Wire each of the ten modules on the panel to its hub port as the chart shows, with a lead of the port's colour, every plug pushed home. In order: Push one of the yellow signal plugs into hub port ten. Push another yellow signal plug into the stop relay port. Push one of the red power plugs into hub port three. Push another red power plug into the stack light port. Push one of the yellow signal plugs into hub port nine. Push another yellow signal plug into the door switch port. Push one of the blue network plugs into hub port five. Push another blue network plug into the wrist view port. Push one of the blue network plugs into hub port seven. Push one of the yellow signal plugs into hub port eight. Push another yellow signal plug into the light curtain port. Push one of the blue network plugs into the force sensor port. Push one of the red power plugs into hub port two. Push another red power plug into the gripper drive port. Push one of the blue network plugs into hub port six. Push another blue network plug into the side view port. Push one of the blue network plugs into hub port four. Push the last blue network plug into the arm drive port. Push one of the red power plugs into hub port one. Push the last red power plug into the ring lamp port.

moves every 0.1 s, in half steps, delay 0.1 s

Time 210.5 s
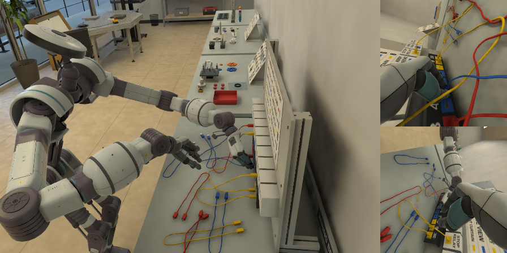C531 R496691498564576496513494599008t521538653i523579655m508554593e375657401 L559734545564575485512510599001t523457652i524428654m509444579e453697659

L499502502
L499502502
hold
hold
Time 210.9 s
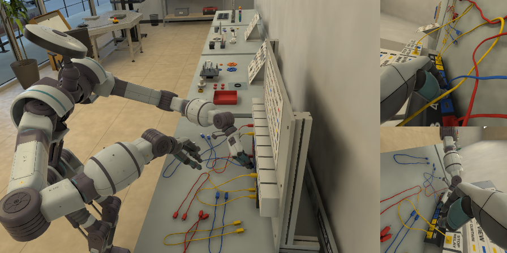C531 R497691498564577496513494599008t521538653i523579655m508554593e375657401 L559734545564575485512510599001t522457652i524428654m509444579e452698660

Lt501490497i501509497
Lt501500500i500501500
Lt500501500i500499500
Lt500501500
Lt500501500
Lt500501500i500500499
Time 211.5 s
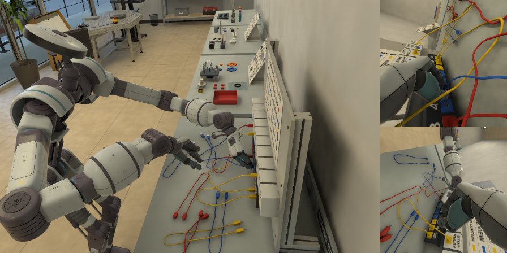C531 R497691498564577496513494599008t521538653i523579655m508554593e375657401 L559734546564575485512510599004t521459653i524425654m509444579e452698660

Lt500502500i500499500
Lt500501500
L497496501
L493492501
L488480503
L479468508500498500500
